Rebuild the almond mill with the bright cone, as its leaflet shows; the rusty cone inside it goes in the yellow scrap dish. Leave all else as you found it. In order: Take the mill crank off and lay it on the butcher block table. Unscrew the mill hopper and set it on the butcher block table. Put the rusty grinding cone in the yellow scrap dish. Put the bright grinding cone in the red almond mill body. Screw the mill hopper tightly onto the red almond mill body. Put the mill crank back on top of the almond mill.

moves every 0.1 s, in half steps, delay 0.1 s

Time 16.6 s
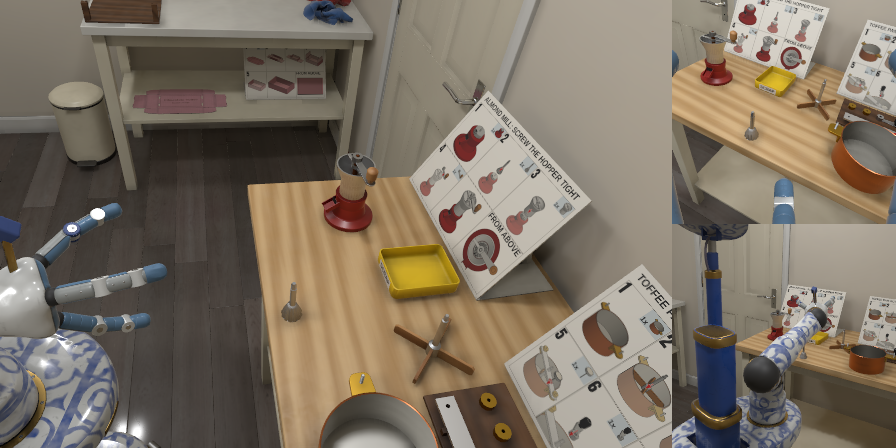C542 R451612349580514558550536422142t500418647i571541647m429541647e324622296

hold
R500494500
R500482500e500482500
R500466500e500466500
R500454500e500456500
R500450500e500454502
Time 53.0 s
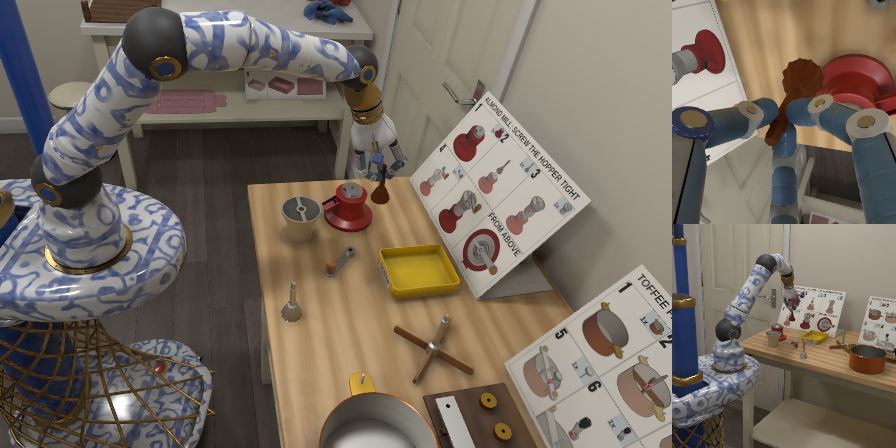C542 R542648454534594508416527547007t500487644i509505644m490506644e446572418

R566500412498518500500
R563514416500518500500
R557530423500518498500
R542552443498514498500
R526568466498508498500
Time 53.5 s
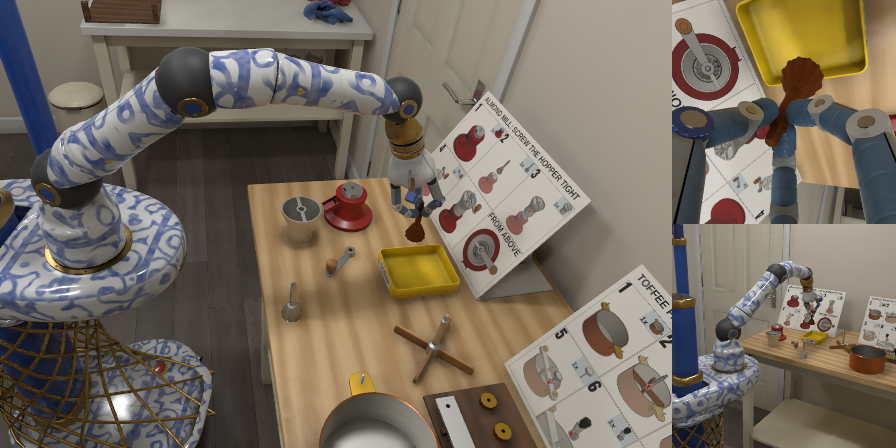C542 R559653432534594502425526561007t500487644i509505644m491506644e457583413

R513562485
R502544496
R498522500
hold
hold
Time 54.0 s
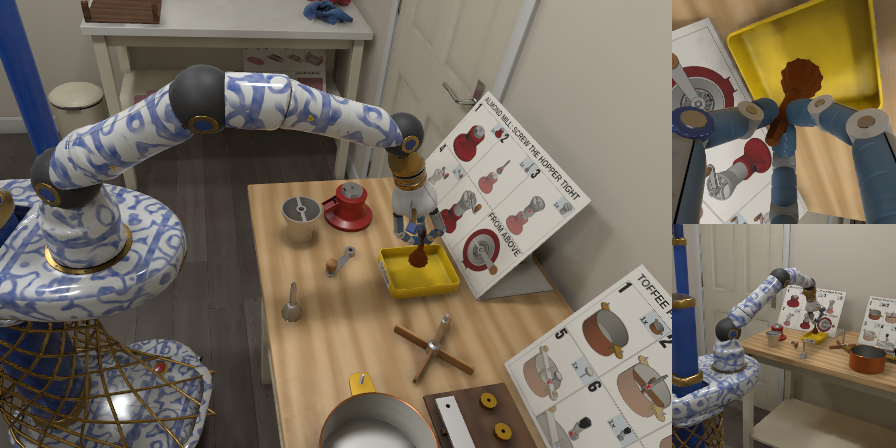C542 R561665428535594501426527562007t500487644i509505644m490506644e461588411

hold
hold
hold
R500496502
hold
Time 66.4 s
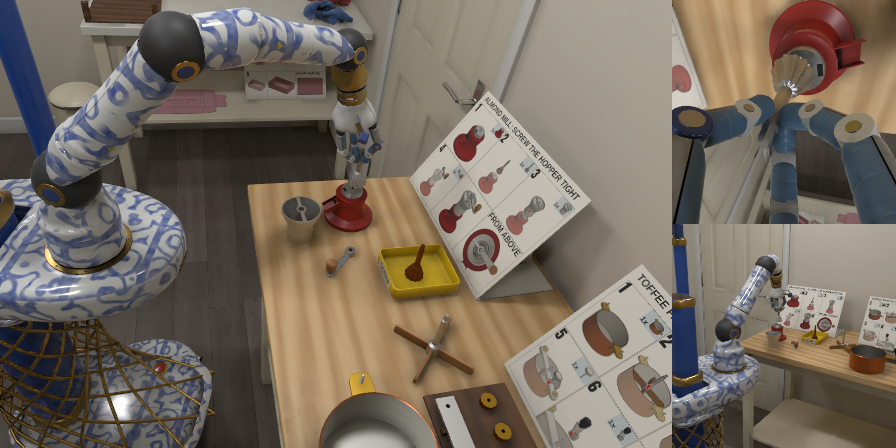C542 R528650474521597508408517534004t500484646i504502644m492504646e450575422

R490504497510500499500
R490506495510500501500
R492510497508500501500t500515492i495495497m511485490
R496512500
R498512500
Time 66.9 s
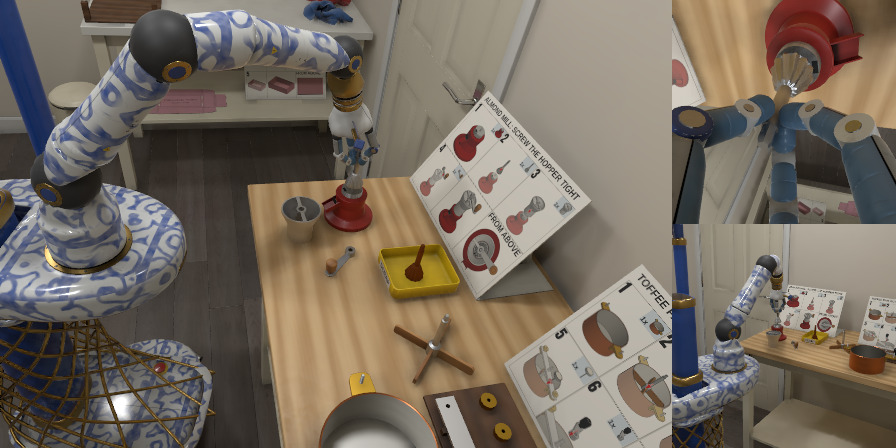C542 R526652474521597514408515535004t500484646i504502644m492504646e448573419

R500514500
R500514500
hold
Ri496496497
hold
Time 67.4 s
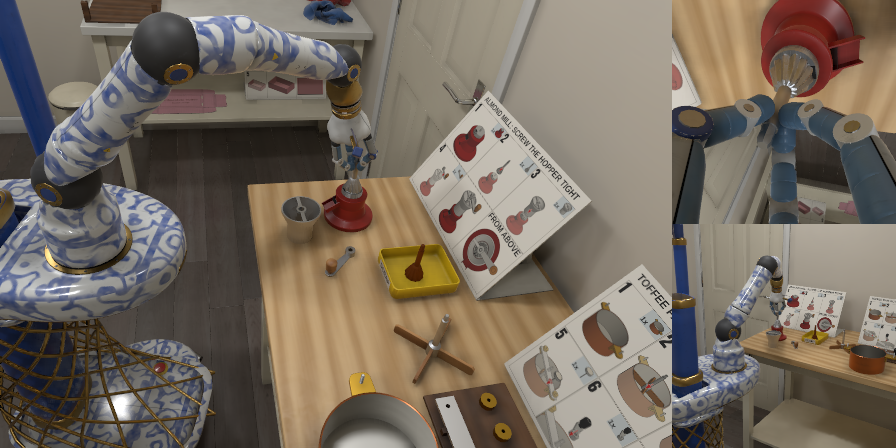C542 R526656474521597515408515535004t500484646i504502645m492504646e449574419

hold
R500500500t500508497i498498499m506493496
Rt500499500i500499500m500499500
Ri501500500m499500500
Rt500499500i502501500m499501500
Rt500499500m498501500
Rt500498499i503502500m498501499
Rt500491499i512507501m489506499
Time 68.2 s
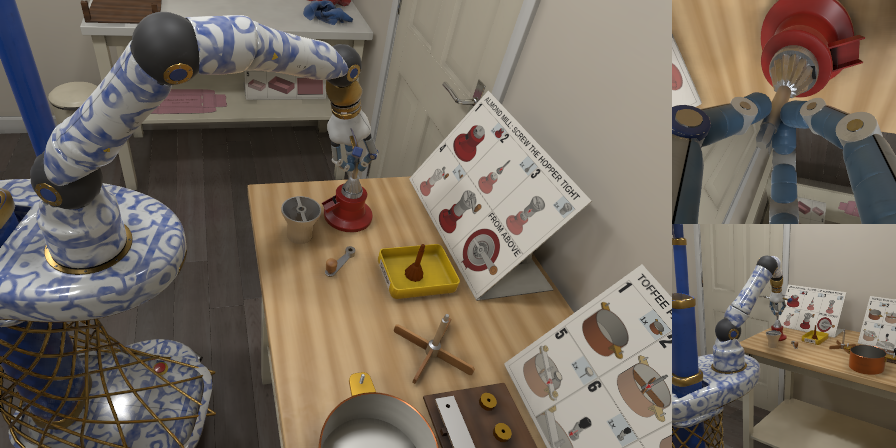C542 R526656474521597515408515535009t500481647i506503645m490506647e449574419

Rt500487500i517510501m485508500
Rt500490500i515509501
Rt500497501
R500496500t500502500m497502500
R500482500i502502501m499501500
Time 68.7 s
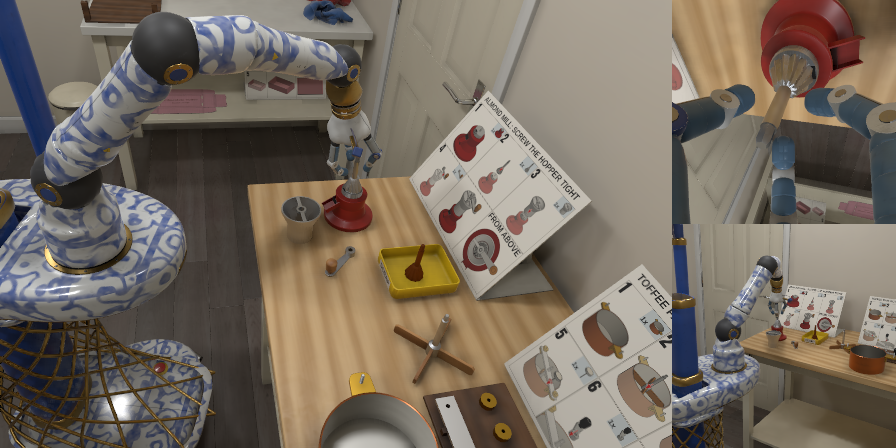C542 R526656474521597515408515535041t500469646i523513646m476513647e449574419

R498464500
R498446500
R498438498t500498500i503501500m498502500
R485446489500508506500t500495500i505502500m495503500
R465458478499520512500t500498500i502501500m498501500
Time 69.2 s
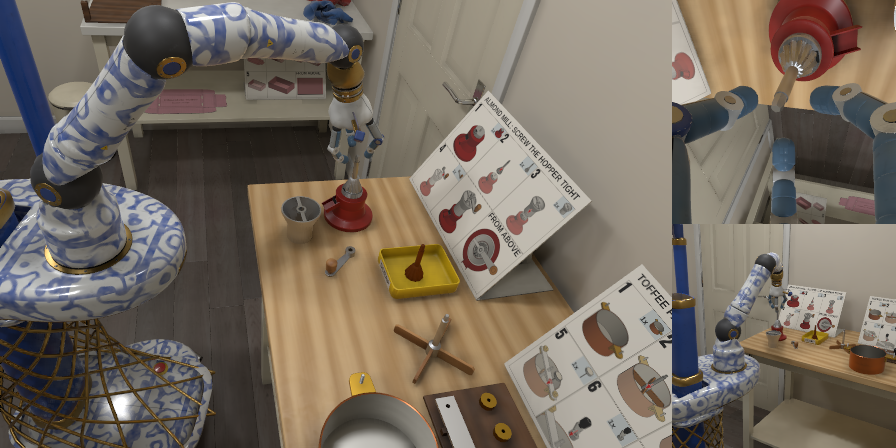C542 R526645473521597515408515535043t500471646i525515647m474515647e446572419

R444474462497534518500t500494500i505503500m495503500
R429488449495544522500t500498500i502501500m498501500
R421502443492548524500t500493500i506504500m494504500
R421518443491548523500t500498500i502501500m498501500
R435544454491542519500t500493500i506503500m494503500
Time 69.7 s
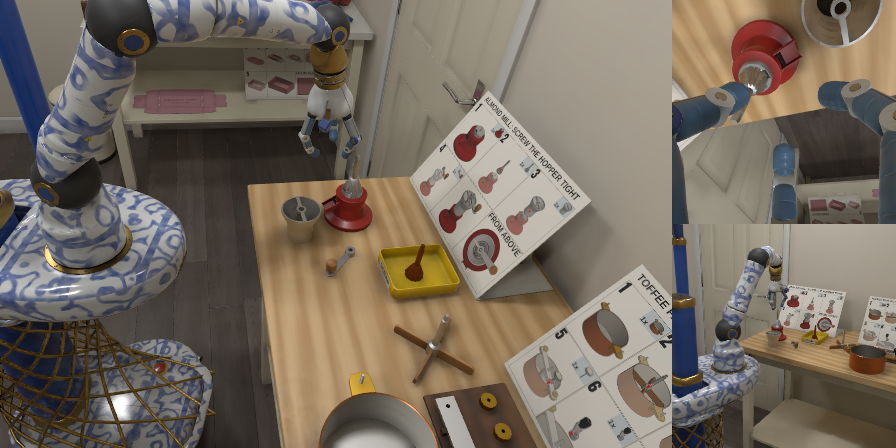C542 R510639463510599507422504563056t500464646i531518647m469518647e434564419

R454570467493530514500t500490500i509505500m491505500
R473582480495516510500t500485500i513508500m487508500
R489582491t500483500i515509500m485509500
R498564498498502502500t500487500i512507500m488507500
R500544500
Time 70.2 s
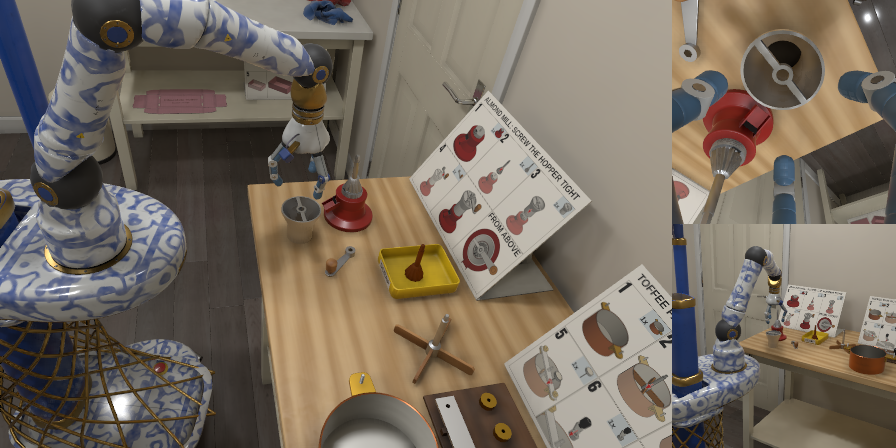C542 R499657455500600500439500579089t500446647i545526647m455526647e433564419

R500522500i503502499
hold
hold
hold
hold
R500516500
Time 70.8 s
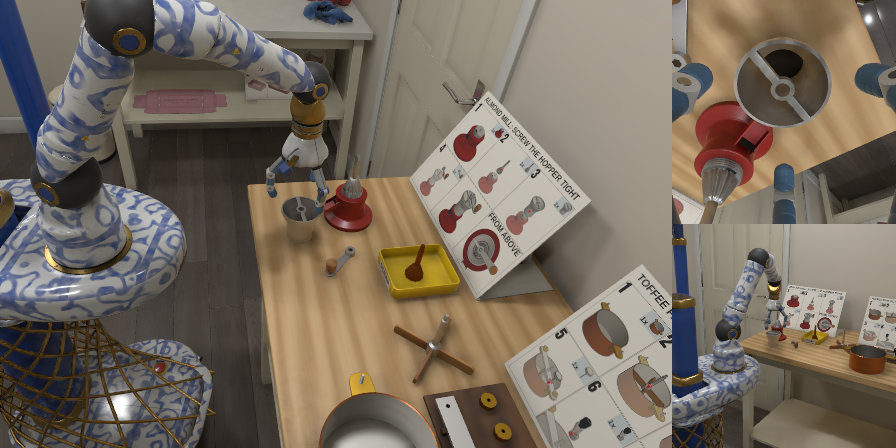C542 R499663455500600500439500580105t500439647i552530646m448530647e435565418

R500534498t500505500i497498500m502499500
R502554498t500511500i492495500m507496500
R500568498t500513500i489494500m510494500
R500572500t500508500i489494500m510494500
R500566500t500504500i491495500m510494500
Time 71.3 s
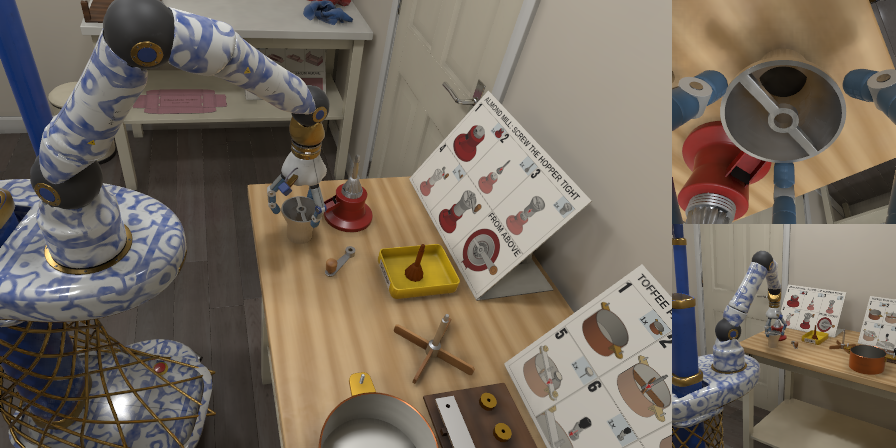C542 R499676454499600500439500579085t500451647i544525646m455526647e441568418

R500550500t500500499i491494499m509495499
R500532500t500518497i474485493m526485493
R500518500t500504500i499500500m501499500
Rt500501501i499500501m502499501
Ri509507503m493506502
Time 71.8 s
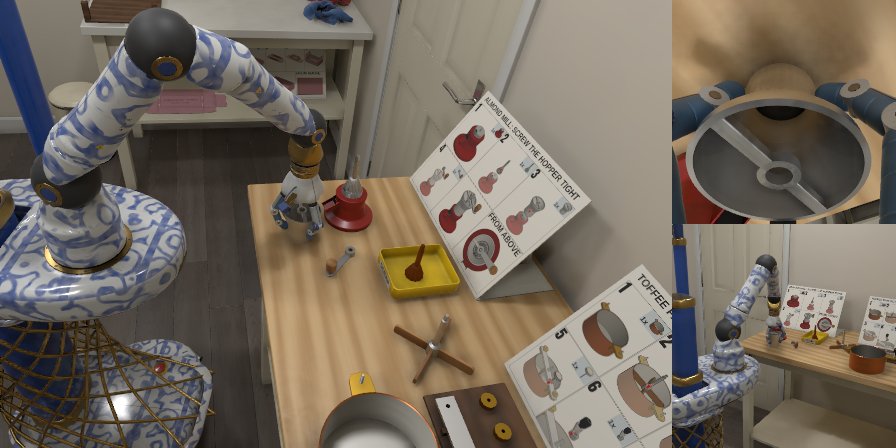C542 R499686455500600500439500580057t500460646i530517645m469517646e447573419

Rt500502500i500500501m501500500
Rt500509500i496498500m504498500
Rt500507500i495497500m504497500
Rt500501500i496497500m504497500
Rt500505499i493495498m508495498
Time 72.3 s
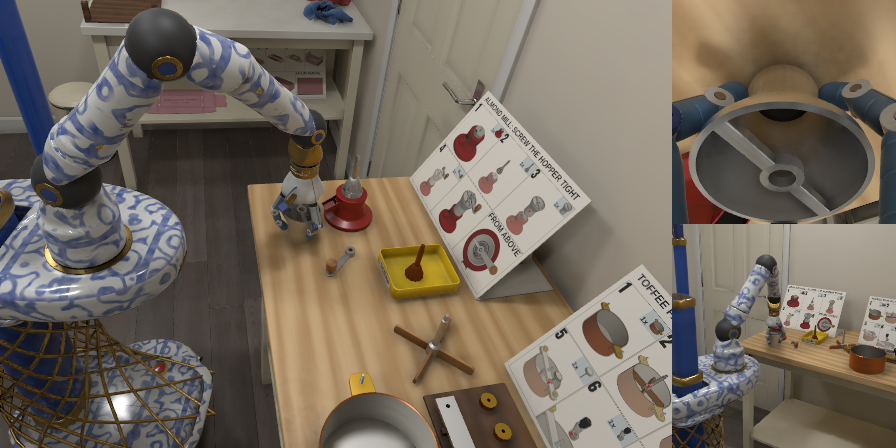C542 R499686454500600500439500580055t500464647i530518647m469518647e447573419

Rt500519494i478487490m523486490
Rt500530487i465481479m535480479
Rt500532485i463480477m537478476
Rt500531486i464480478m537478477
Rt500530487
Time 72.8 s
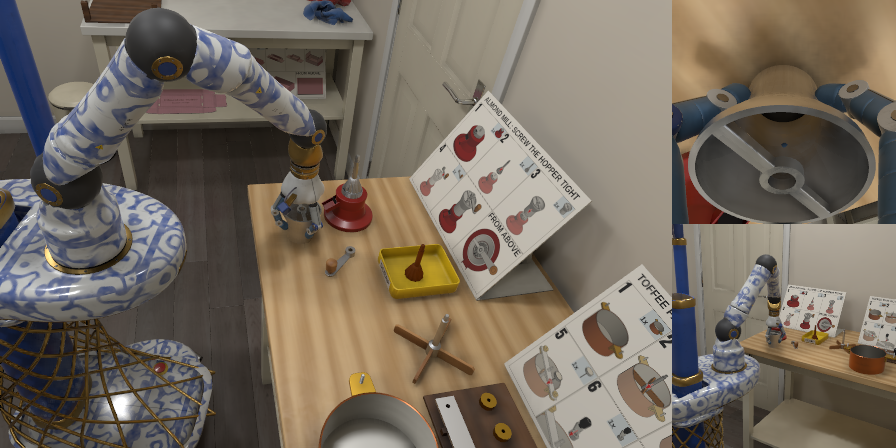C542 R499686455500600500439500580050t500466646i528516646m472517646e447573419

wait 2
R500480500
R498456500
R498432500
R500416500
R500402500
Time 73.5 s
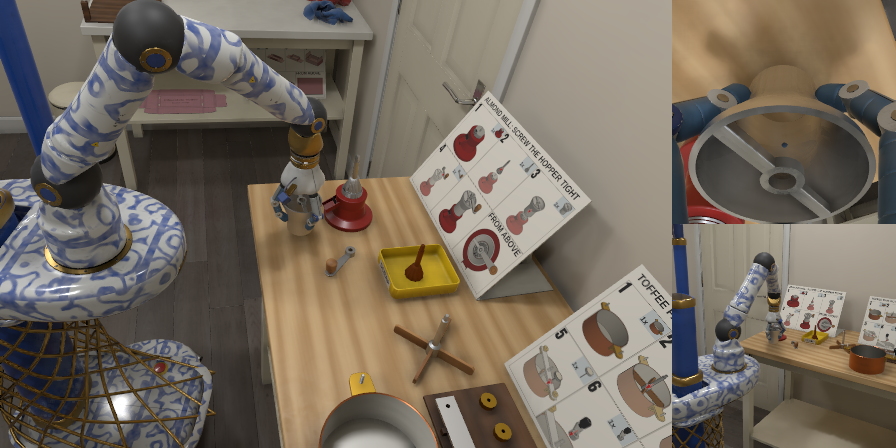C542 R499678454500600500439500580050t500466646i528516646m472517646e442569418

R498396500
R500396500
R504398502500498500500
R517402511500490500500i463481478m536477477
R533412524500480502500
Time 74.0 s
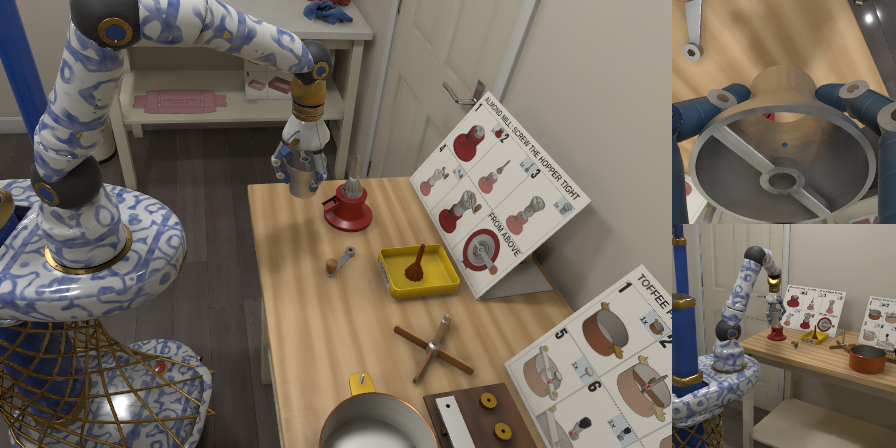C542 R499651455501600500439501579050t500466646i528516646m472517646e430563419

R558440538500470502500
R577468549500460502500
R585490555500454500500
R585506557500454498500
R575528551500458498500
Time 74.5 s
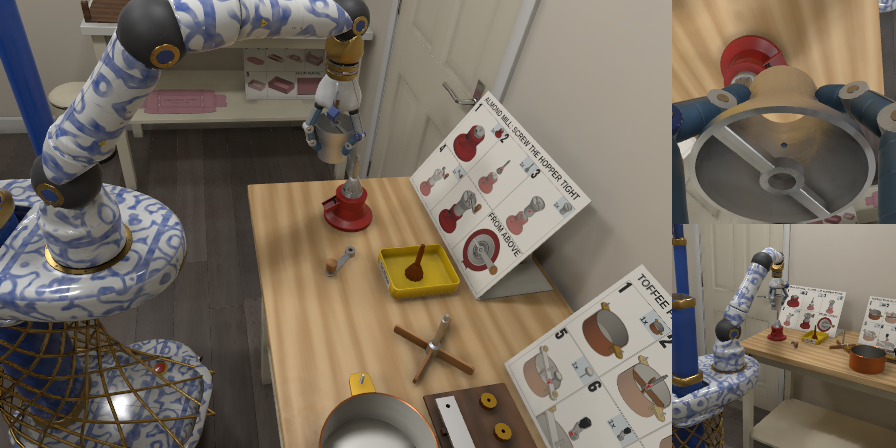C542 R515636465499600500418500557050t500466646i528516646m471517646e446572423

R560548540500468500500
R537564522500480498500
R515572509
R504562502
R500544500
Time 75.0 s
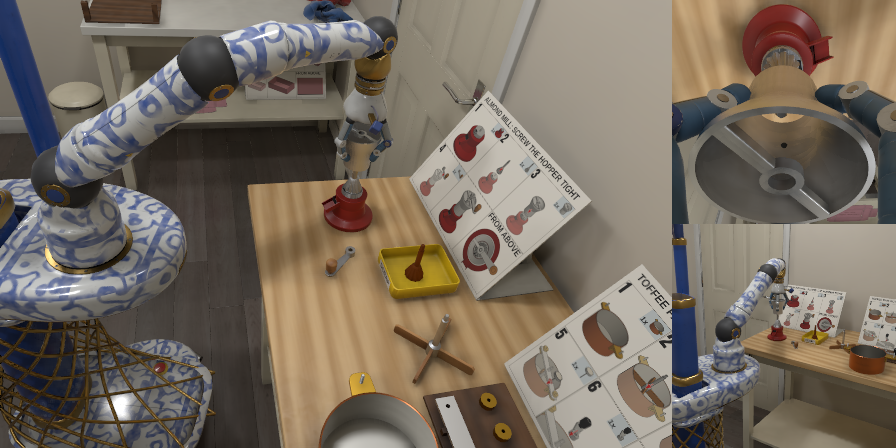C542 R528649474500600499406500535050t500466646i527516646m471517646e460585430

R500522500e507506488
Re504506492
hold
hold
Rm537477476
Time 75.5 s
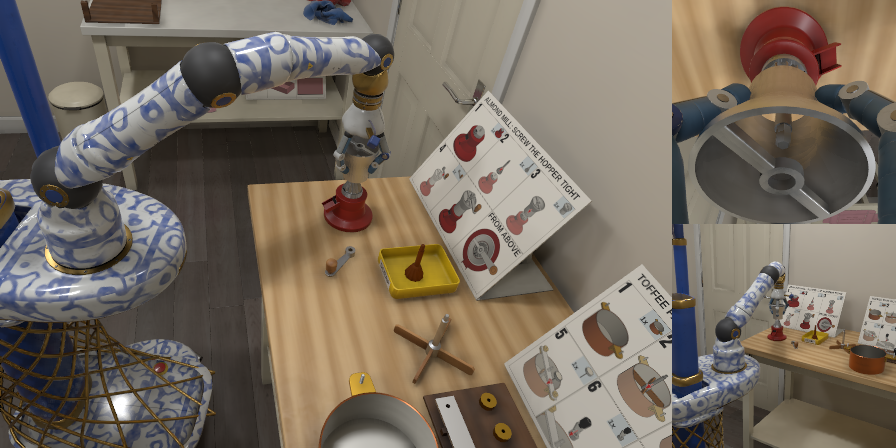C542 R528655474500600500407500535050t500466646i527516646m471517646e461587428

hold
R498508500502500500500
R498524500
R500534500
R500536500
R500526500
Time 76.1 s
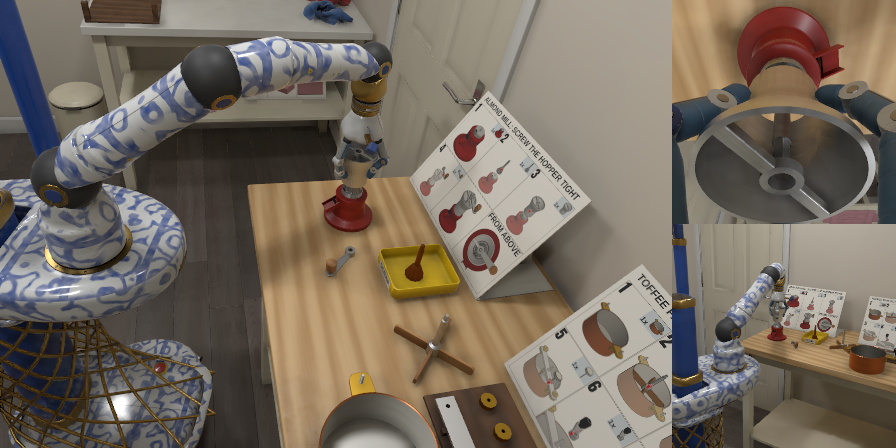C542 R528660474500600500407500536050t500466646i528516646m471517646e462587427

hold
hold
hold
hold
R500500500
R500502500
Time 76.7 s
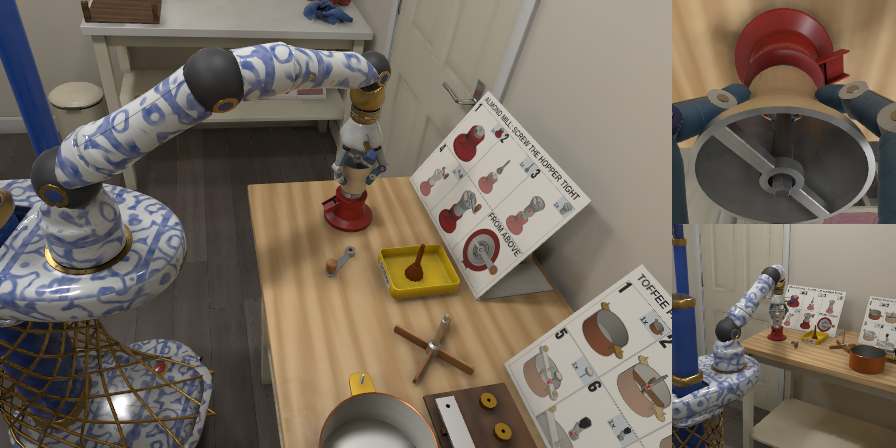C542 R528663474500600501406500535050t500466646i528516646m471517646e463588427

R498506500
R498508500
hold
R500502500i463482479m537476476
hold
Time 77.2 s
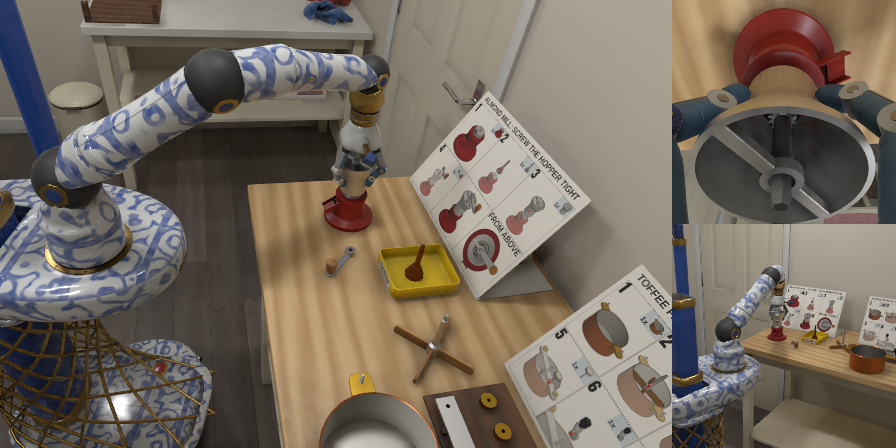C542 R528665474500600501406500535050t500466646i527516646m471517646e463588427

R500498500
hold
hold
R500502500
R500506500
R498508500
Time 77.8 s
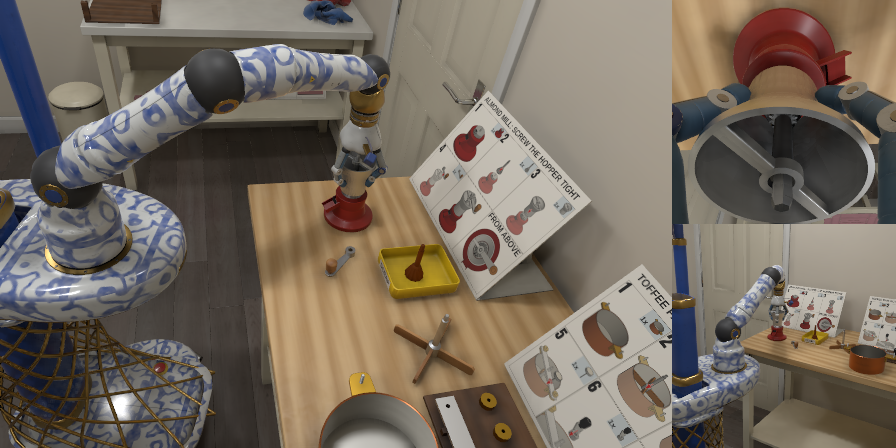C542 R528665474500600501406500535050t500466646i527517646m471517646e463589427

R498508500500504502500
R500504500500522500500
R500500500500544500500
R500500500500572500500
R502500500500596500500
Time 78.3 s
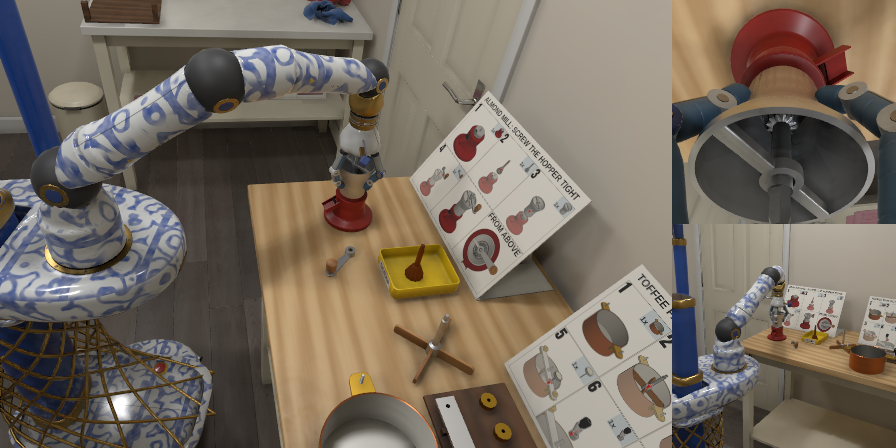C542 R528667474500600501414500551050t500466646i527517646m471517646e463588428

R502500500500606500500
R502500500502608500500
R502500500502606500500
R504500500500608500500
R504500500500608502500
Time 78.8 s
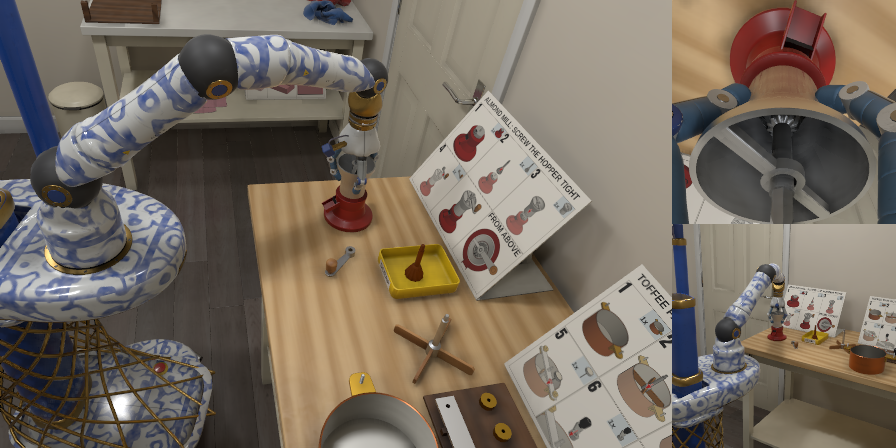C542 R528667474501600501492499600050t500467646i527517646m471517646e460585433

R504500498500608500500
R504500498500608500500
R502500498500606500500
R502500496500606500500
R502500496500608500500
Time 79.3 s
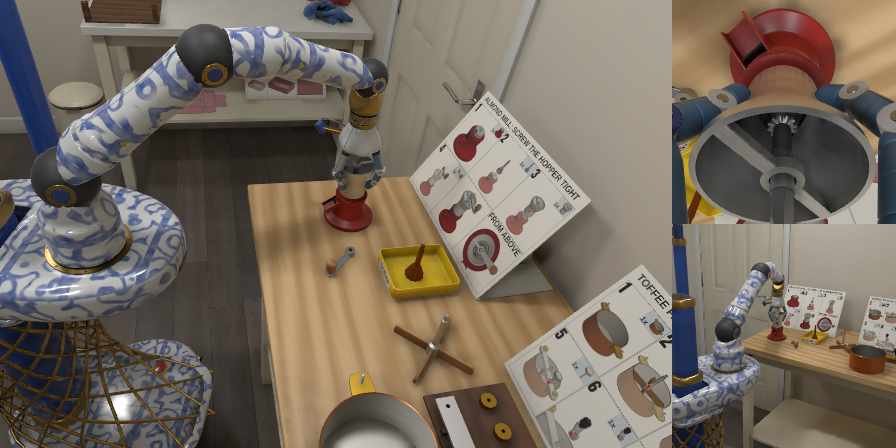C542 R528667474501600500580500559050t500466646i527516646m471517646e458584439

R502500496500608500500
R500500496500608500500
R500500496500606500500i464482479m538477475
R500500496500606500500
R498500496500608500500
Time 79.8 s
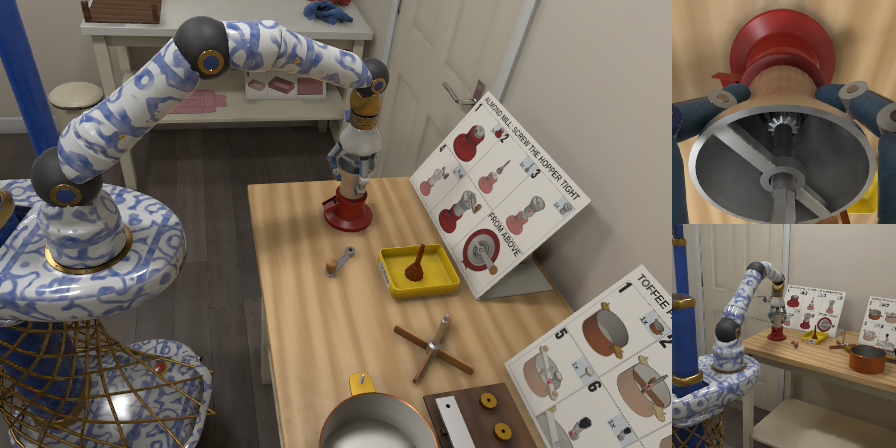C542 R528667474500600499593500463050t500466646i528516646m471517646e455584445

R498500496500608500500
R498500498500606500500
R498500498500608500500
R498500498500608502500
R498502498500604502500t500523491i471487486m530481483
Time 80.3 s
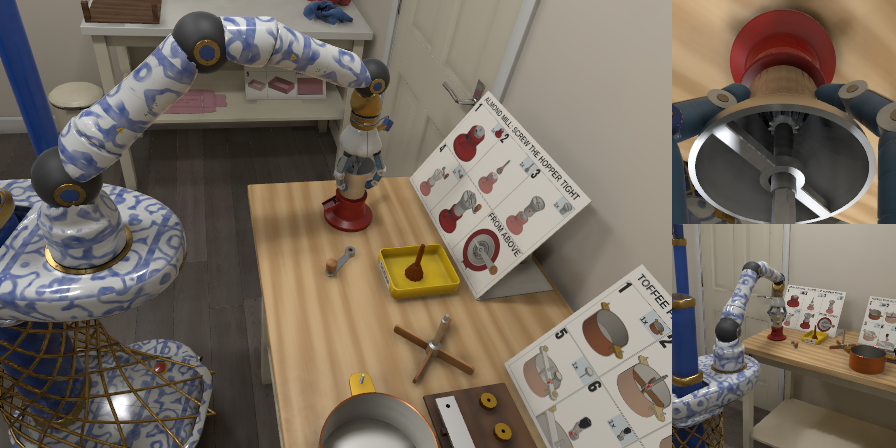C542 R528667474500600499517499401050t500466646i528516646m472517646e453584450

R496500500500584500500t500508498i489495497m511493496
R496500500500558500500t500499500i500500501m500500501
R498502500500530500500t500499500i501500500m499500500
Rt500499500i500501500m499501500
Rt500499500i501502500m498501500
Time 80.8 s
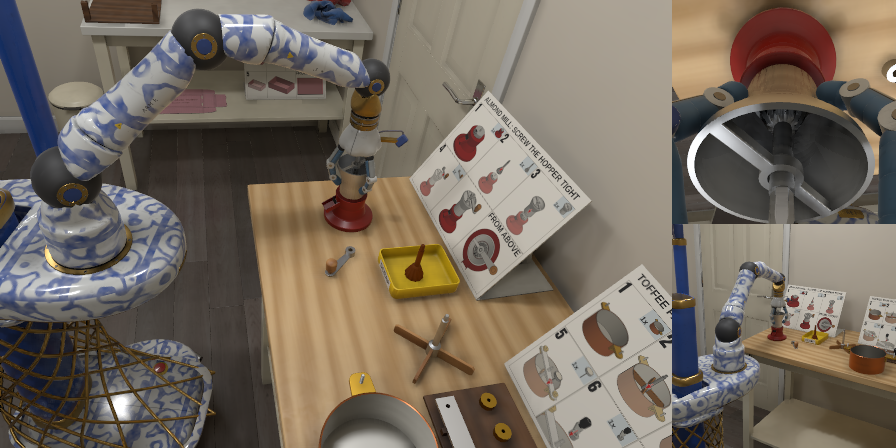C542 R528667474499600500452499412054t500464646i530516647m470518647e452584453

Rt500495500i505504500m494503500
Rt500489500i510507500m491505500
Rt500491500m492504500
Rt500496500i505503500
hold
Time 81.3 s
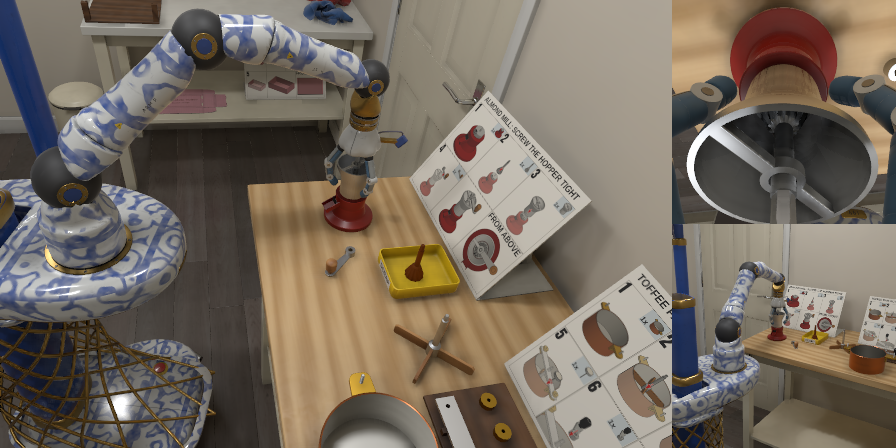C542 R528668474499600500452499412073t500454646i539522647m462523646e452584454

R500498500500480500500m499500500
R500498500500436500500
R500498498502402500500e510494473
R500500498502388500500
R500500498500388500500
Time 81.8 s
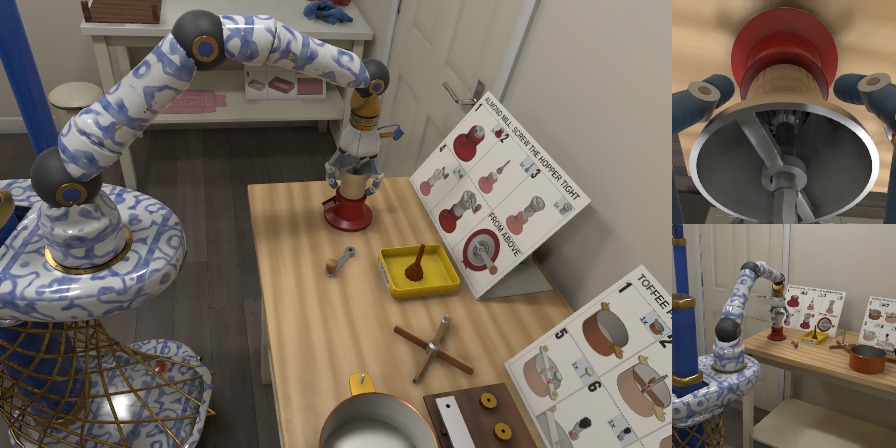C542 R528667474499600500492500400076t500454646i540523647m460523646e453584451

R500500500500390498500
R500498500502390498500
R500498500500388500500
R500498500500390500500
R500500500500390500500
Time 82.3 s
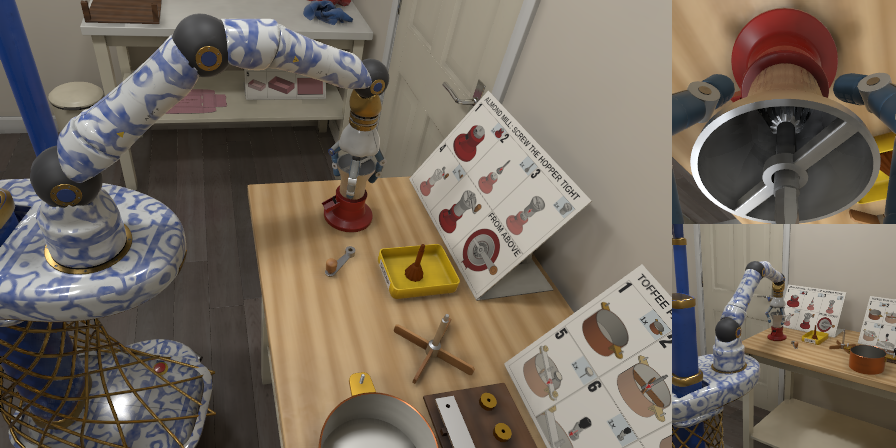C542 R528667474500600500583500445076t500454646i540523647m460523646e455583445

R500500498500390500500
R500500498500390500500
R500500500500390500500
R500498500500388500500
R500498500500388500500
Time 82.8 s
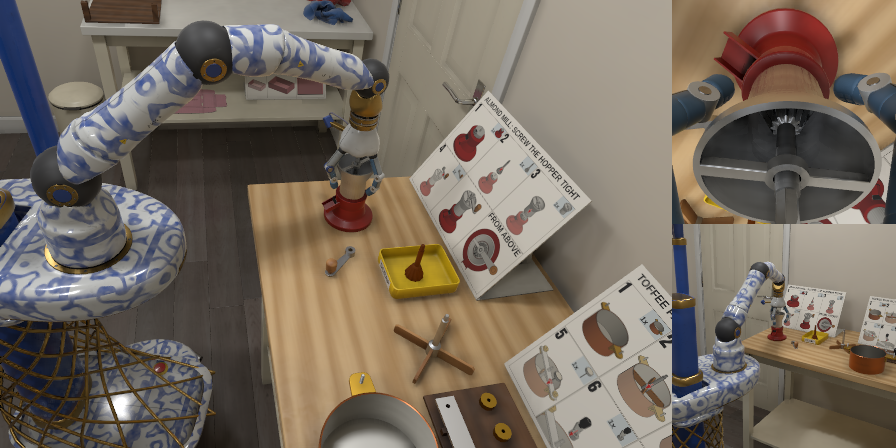C542 R528667474500600500590500545076t500454646i540523647m460523646e457584439

R500500500500388500500
R500500500500388500500
R500500500500390500500
R500500498500390500500
R500498500500388500500e512512473
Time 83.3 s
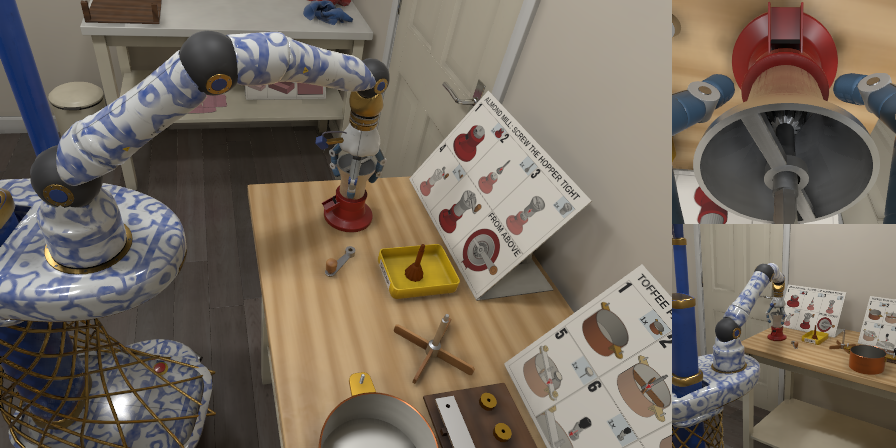C542 R528667474500600500506500600076t500454646i540523647m460523646e460585434

R500498500500390500500
R500500498500388500500
R500500500500398500500t500504500i496498500m503498500
R498500500500422500500t500508500i490494499m510495499
R500500500502450500500t500501500i499499500m501499500
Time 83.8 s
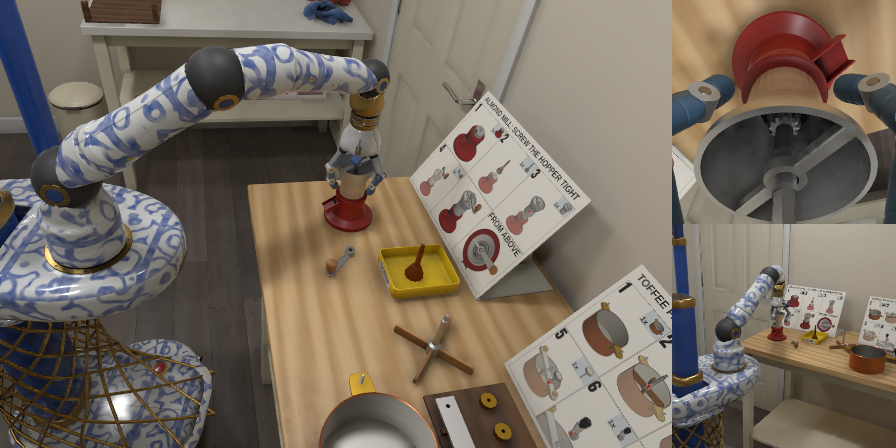C542 R528667474500600500417500556074t500455646i539523647m461523646e463589428

R500500500500478500500t500503500i497498500m503498500
Rt500508500i494497500m506497500
Rt500511500i490494500m510494500
Ri493496500m507496500
Rt500509497i486492495m514492495
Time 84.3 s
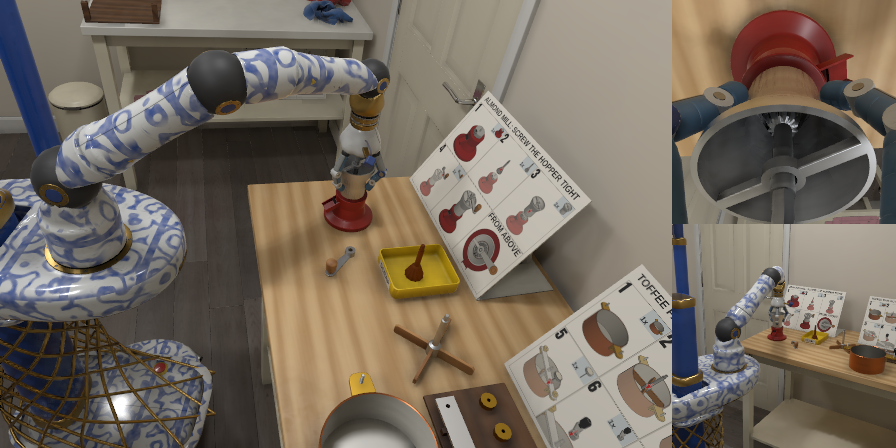C542 R528667474500600499407500536054t500465646i530517647m469518647e464589427

Rt500521491i472484485m529483485
Rt500530486i463479476m538478476
Ri464479477m537478477
Ri465479478
Rt500528487
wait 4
R500496498
hold
hold
R500496498500520498500
